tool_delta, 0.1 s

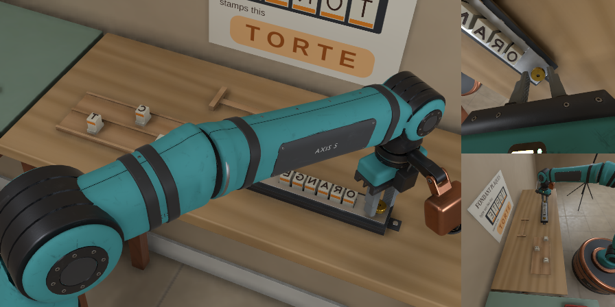R 279 855 728, -1 100 0, 84 1 54, 33. Camera 897, 2 71 70, 100 -2 0

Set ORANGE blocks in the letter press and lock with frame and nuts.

R500500500500500430500
